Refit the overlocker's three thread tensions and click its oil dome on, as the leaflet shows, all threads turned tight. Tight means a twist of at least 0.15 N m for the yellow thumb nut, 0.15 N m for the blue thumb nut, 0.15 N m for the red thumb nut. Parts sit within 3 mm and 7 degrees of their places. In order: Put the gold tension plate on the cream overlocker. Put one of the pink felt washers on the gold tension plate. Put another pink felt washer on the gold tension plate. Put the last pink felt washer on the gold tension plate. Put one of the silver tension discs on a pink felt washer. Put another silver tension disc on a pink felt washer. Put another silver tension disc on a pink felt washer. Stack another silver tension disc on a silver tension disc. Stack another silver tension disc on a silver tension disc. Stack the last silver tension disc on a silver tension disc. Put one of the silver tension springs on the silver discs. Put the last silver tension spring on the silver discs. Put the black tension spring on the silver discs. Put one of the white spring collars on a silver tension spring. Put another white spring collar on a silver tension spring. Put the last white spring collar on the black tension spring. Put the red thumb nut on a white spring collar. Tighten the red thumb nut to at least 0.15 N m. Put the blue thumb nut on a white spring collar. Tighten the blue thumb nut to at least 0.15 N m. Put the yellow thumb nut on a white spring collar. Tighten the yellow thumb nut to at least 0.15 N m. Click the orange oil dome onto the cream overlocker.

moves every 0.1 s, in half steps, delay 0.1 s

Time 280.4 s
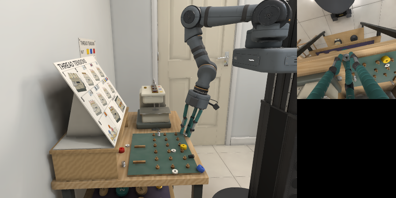C515 R543598456472596499551514415026e549470469

R499504502500502500500
R497502501
R497490501
R493476500
R484460499
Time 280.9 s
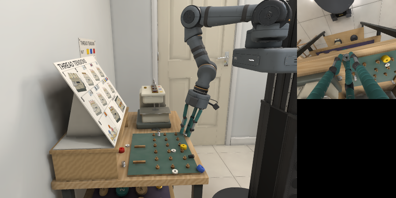C515 R542597457473596499550514415026e549468468

R471450500501498498500
R464440507504488493500
R464430514510478490500
R472420524511480488500
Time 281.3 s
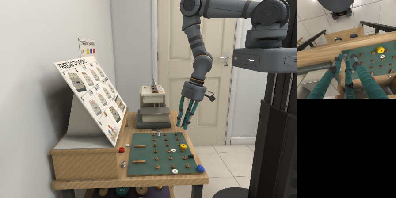C515 R536585458476597501556514418026e546452462

R479412531511486488500
R481408538512492489500
R481408538510494490500
R480408537507496493500e545426470
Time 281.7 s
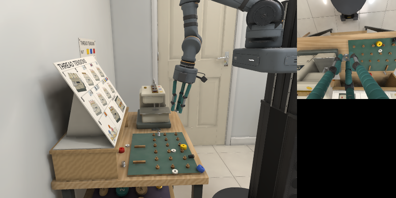C515 R531566464483598507564516425026e551432455

R478408540506498494500e553438471
R476412546504502493500
R470420559504504493500
R461440572502508494500
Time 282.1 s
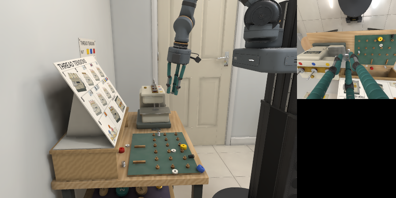C515 R526546473488599510566516426026e559420451

R456458583498510492500
R452474588497512491500
R451488590494512491500
R448494591492512494500
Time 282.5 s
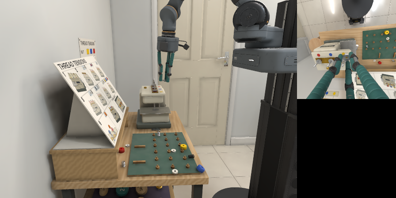C515 R517537491496599509561510421026e552421462

R452496586492512497500
R464498565491512499500
R478502540490510500500
R489506519493506500500
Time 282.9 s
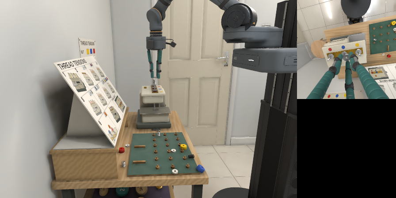C515 R508537506500600502554502416026e544427476

R494508508
R497508501
R500504500
hold
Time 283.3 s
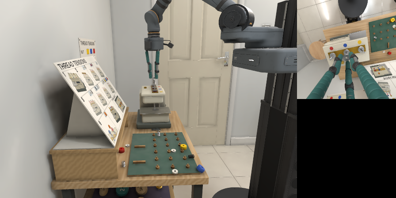C515 R507538508500600500552500415026e543428478

hold
hold
R500506500
R500512500500504500500
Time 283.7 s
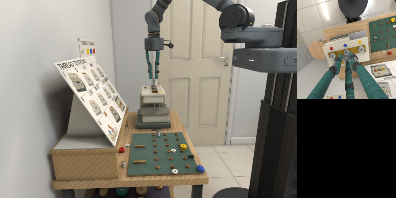C515 R507539508500600500552500415026e543428478

R500510500499516502500
R500506500499528502500
R500506500500532500500
R498506499500534500500
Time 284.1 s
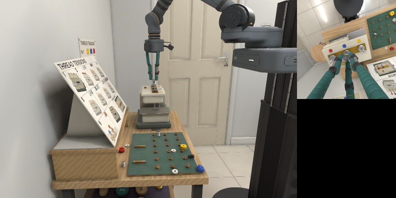C515 R507540508500600500537500407026e543430479

R500508500500534500500
R502512501500530500500
R502524501500518500500
R502538501
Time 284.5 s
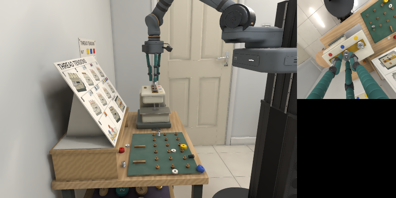C515 R507543508500600500517500401026e542431479

R502542501
R502534501
R502518501
hold
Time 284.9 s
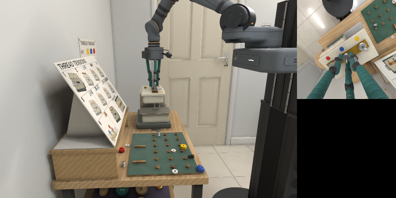C515 R507550508500600500517500401026e540435481

hold
R502502501500500500510
hold
hold
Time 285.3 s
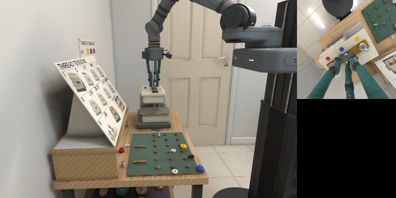C515 R507550508500600500516500401031e540435481

hold
hold
hold
R500478500
R500442500
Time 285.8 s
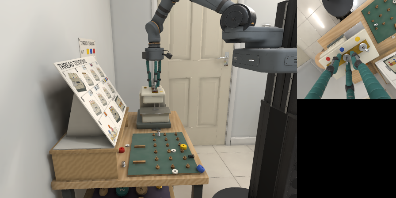C515 R507550508500600500517500401036e541434480

R502428489503506495477
R506444473510514490500
R508472445516518484500
R513494417519514479500
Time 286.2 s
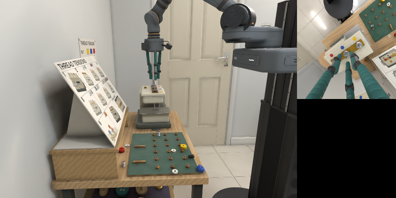C515 R508537505504600504510504401024e543428471

R516504397521508476500
R518508391525504478500
R518518399528500480500
R516532409531498482500e476544397
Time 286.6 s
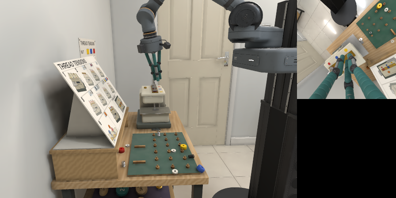C515 R511538483520596520506520402013e539430451

R512550426534496485500
R505564446538498487500
R501580462542498492500
R499594473543494498500
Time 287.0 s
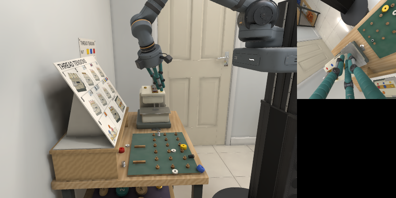C515 R513550469529584545511544411013e530447431

R497602476543492505500
R497604476541488511500
R495592479539484517500
R496572485536482525500
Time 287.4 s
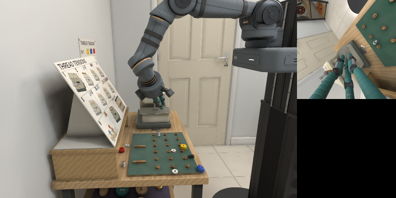C515 R513571464523566571514570430013e527475414

R492562494532484531500
R488566507528484533500
R488564518521486526500
R491550528510492514500
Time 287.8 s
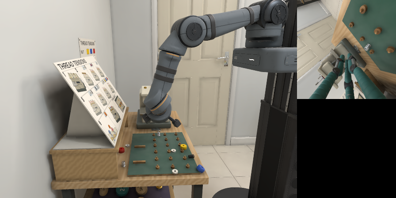C515 R511585464502549587503587451013e533497407

R495530528
R499516523
R499508512
R501504506500500500500
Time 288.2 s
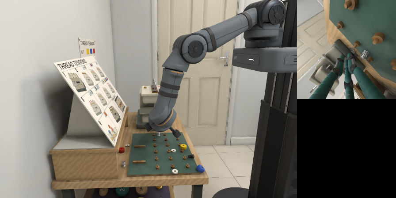C515 R510591469498547588501588453013e533501410

hold
R499500502
hold
hold
hold
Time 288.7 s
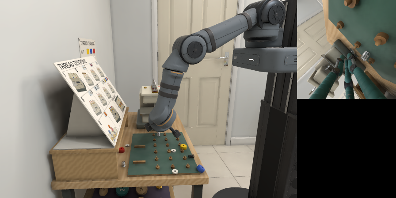C515 R510591469498547588501588453013e533502410

R497506512
R495510521
R496512517498498499500
R497512505
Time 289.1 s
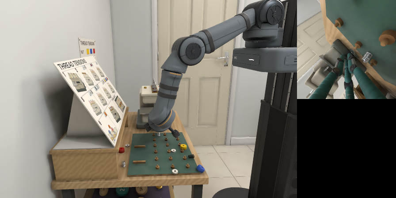C515 R509593472498547588501588453013e532503412

R501512496500500500500
R503512492
R506508494
R511504495
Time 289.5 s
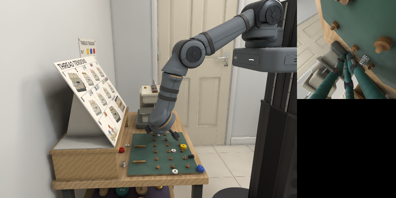C515 R510595471498547588501588453012e533505412

R518504488
R522502481
R530502481
R536500486
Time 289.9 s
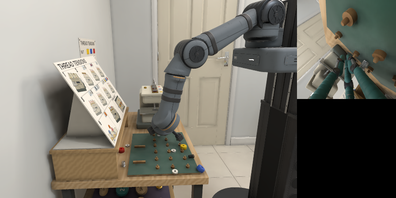C515 R515596468497547588501588453012e535505409

R541500494e521496487
R544500499e518492491
R547500503
R544500503
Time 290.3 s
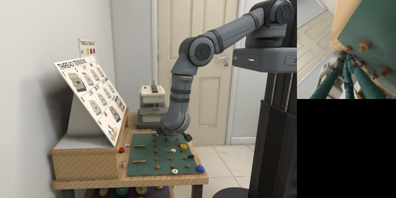C515 R524596467497547588501588453012e538503406

R543500508
R539500510
R524500507
hold
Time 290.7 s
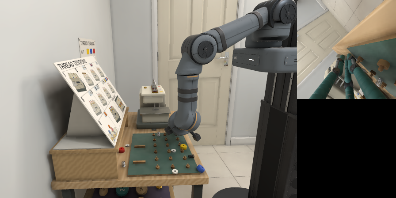C515 R531596469497547588501588453013e540502406

hold
hold
R489494498
R481486497
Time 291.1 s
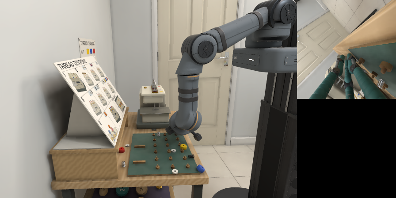C515 R531595469497547588502588453013e540501406

R475484495
R477486494
R482490495
R488494497
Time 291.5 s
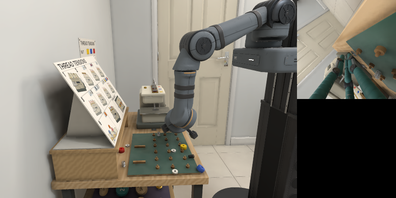C515 R526592468498547588502588453013e538499406

R494498498
hold
hold
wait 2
R492506512
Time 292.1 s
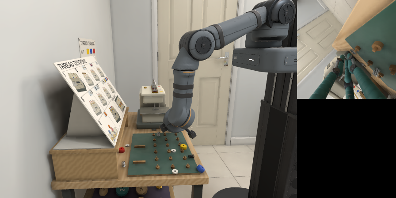C515 R525592467498547588501588453013e538499406

R488512521
R489514519
R496514507
R499510494
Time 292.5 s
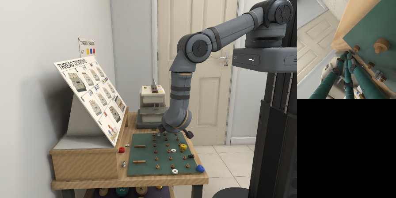C515 R523595471498547588501588453013e537502409

R504508491
R517504490
R530502491500500500500
R537500503
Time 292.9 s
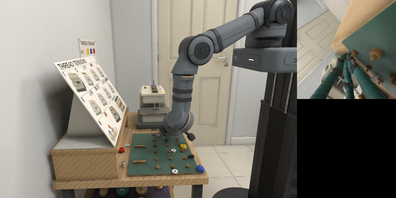C515 R527596469497547588501588453013e538502406

R534500514
R521500512
hold
hold
